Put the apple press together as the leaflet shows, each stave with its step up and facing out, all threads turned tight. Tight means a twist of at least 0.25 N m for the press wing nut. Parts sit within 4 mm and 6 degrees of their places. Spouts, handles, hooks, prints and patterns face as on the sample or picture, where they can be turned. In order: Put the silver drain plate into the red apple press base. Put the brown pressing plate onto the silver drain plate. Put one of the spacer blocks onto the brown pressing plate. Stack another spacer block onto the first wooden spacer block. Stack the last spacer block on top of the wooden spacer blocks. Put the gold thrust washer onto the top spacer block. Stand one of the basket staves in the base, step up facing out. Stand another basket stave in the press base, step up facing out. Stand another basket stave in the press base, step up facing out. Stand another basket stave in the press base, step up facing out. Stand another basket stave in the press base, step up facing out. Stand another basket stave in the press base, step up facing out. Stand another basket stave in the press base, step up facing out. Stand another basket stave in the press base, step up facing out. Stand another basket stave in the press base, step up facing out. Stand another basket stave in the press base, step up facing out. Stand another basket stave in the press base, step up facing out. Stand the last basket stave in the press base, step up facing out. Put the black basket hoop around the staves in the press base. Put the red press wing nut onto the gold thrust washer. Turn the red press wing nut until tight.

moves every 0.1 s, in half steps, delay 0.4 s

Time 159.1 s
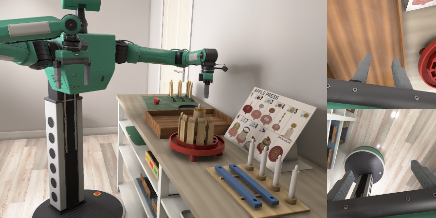C515 R419555524501600500437501423110e328515507 L559587648501600500486500401040e526544735

L494502638502530500500
L494502638500528500500
L496502641500528500500
L494502638500530500500
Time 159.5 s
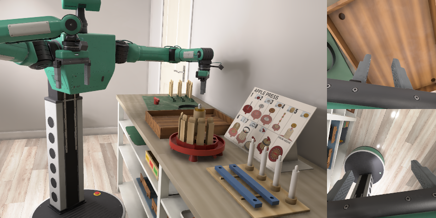C515 R419555524500600500437501423110e328515507 L559587678501600500465500406040e513540759

L494502638502530500500e422476560
L494502638502530500500
L495502636500528500500
L494502638500528498500
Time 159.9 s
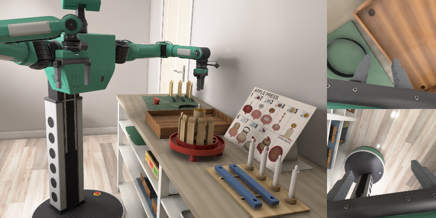C515 R419555524500600500437501423110e328515507 L558588703500600499449500414040e500535773

L494502638500530498500e433484532
L494500638502530499500e445492524
L495500636502530500500
L495502636502530500500
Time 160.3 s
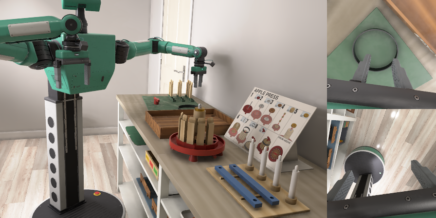C515 R419555524500600500437501423110e328515507 L557589736500600499430500429040e479528787

L494502638500530500500
L494502638500528498500e475502509
L494502638502528499500
L495502636502530499500
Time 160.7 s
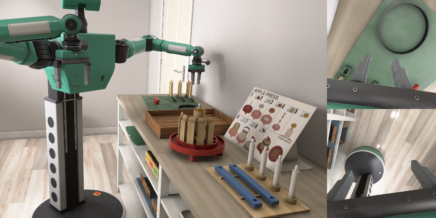C515 R419555524500600500437501423110e328515507 L557590765500600500416500445040e468526791

L495500634502530499500
L496500624502528499500e509510498
L495500608502524500500e515516495
L496500577502516500500e520510494
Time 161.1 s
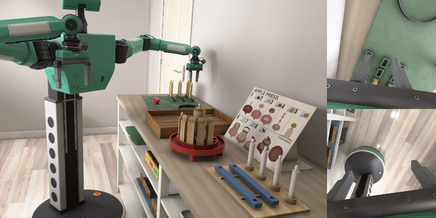C515 R419555524500600500437501423110e328515507 L556590791500600500408500461040e464526793

L497500547502510500500
L497498520
L499496504500502498500
hold
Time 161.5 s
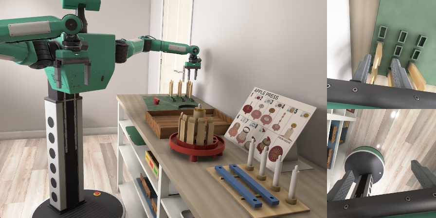C515 R419555524500600500437501423110e328515507 L555591817500600500402499480040e466528792

hold
hold
hold
L497498497
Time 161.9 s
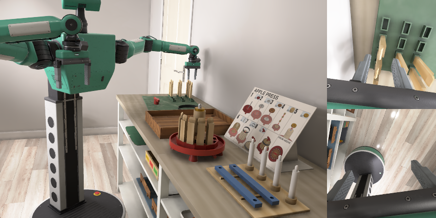C515 R419555524500600500437501423110e328515507 L556591820500600500402500482040e467528792

L497498495
L497496495
L497496497
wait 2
L498508501
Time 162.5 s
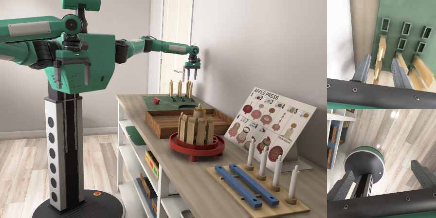C515 R419555524500600500437501423110e328515507 L556591819500600500402500482040e467528792

L496520501
L496538501
L498552501
L498552501
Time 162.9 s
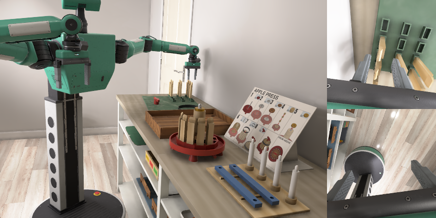C515 R419555524500600500437501423110e328515507 L555592819500600500402500482040e467528792

L498542500
L496526499
L496516499
hold
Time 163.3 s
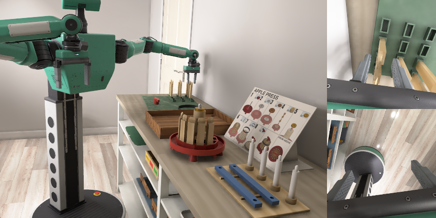C515 R419555524500600500437501423110e328515507 L555602819500600500402500482040e468529791

L498500500500502500500
hold
L498498500500500500460
hold
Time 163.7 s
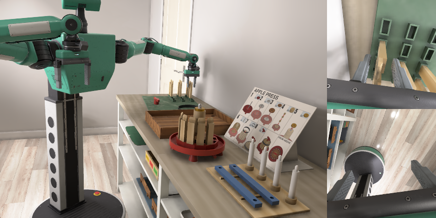C515 R419555524500600500437501423110e328515507 L555606819500600500402500482040e469530791

hold
hold
hold
hold
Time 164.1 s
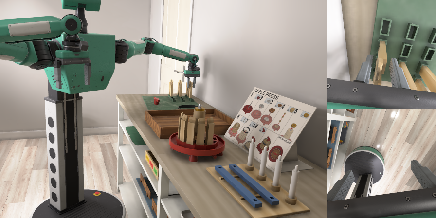C515 R419555524500600500437501423110e328515507 L555606819500600500402500483021e469530791

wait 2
L498482500
L496466499e495498503
L497442493500498500500e487496503
L497428479500494498500
L497438452500486500500
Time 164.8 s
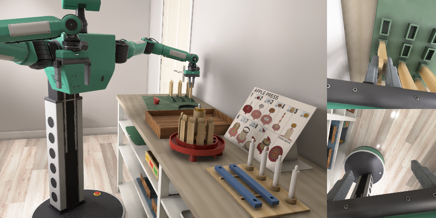C515 R419555524500600500437501423110e328515507 L555606819500600500402500483013e469530791

L497460423500480500500
L500478393498472500500
L501488375498466500500e493496503
L500494367498464501500
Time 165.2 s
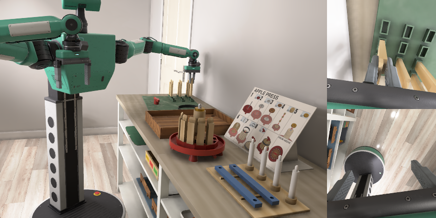C515 R419555524500600500437500423110e328515507 L555596818500600500402500481013e467529792

L501496365498464501500
L499496364498462500500
L499494362498462500500e527504492
L499494364498462500500e538512488
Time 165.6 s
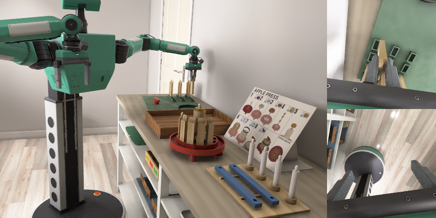C515 R419555524500600500437500423110e328515507 L556591794500600501409500459013e463526793

L501494365498462501500
L501496365498462501500
L501496365498462500500
L501494365500462500500
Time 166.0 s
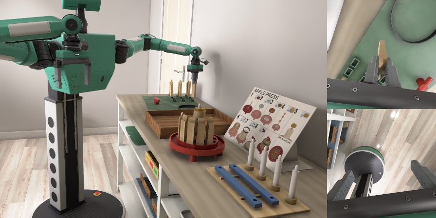C515 R419555524500600500437501423110e328515507 L556590765500600500423500436013e468526791

L498494366500464500500
L498494366498464500500
L500494367498462500500
L503494365498462500500
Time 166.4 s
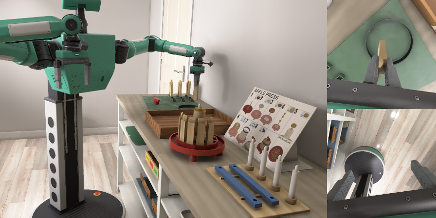C515 R419555524500600500437500423110e328515507 L557590740500600500440500420013e477527788

L501496365500462500500
L501494365500462500500
L500494367498462500500e584528415
L500494367498462500500e580520406
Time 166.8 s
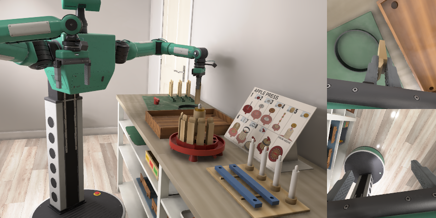C515 R419555524500600500437501423110e328515507 L557589712501600500464500407013e492532779

L500494367500462500500e575522398
L498494366500462500500
L500494367498464500500
L500494367498464500500
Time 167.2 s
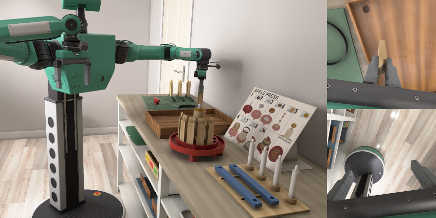C515 R419555524500600500437501423110e328515507 L558589680501600500494500400013e514540758

L500496367500462500500
L500494367500462500500
L500494367500464500500
L500496367499464498500
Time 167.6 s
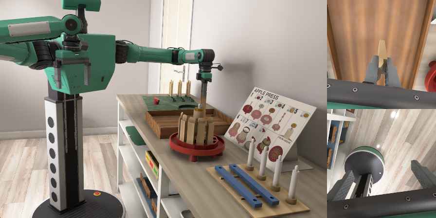C515 R419555524500600500437501423110e328515507 L558588651501600500520500402013e527544735

L500496369499462498500
L502494369498462500500e504494361
L502494367500464500500e492490358
L502494367498464500500e484484357
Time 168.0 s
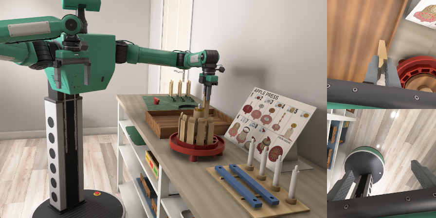C515 R419555524500600500437501423110e328515507 L559587626500600501543501410013e532546714

L502496367499464498500e472482358
L503494373499464498500e460482353
L502494379499466498500e446484352
L502502404499472498500e445484374
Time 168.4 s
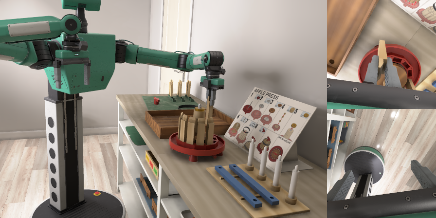C515 R419555524500600500437501423110e328515507 L559587598500600502566501425013e533545686

L502510431499480498500e449488400
L504518464498488500500
L503524488
L503518503
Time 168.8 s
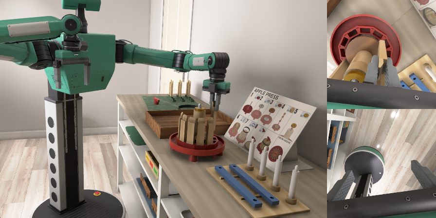C515 R419555524500600500437501423110e327515507 L559587567500600502584501446013e522540650

L501506506
hold
hold
hold
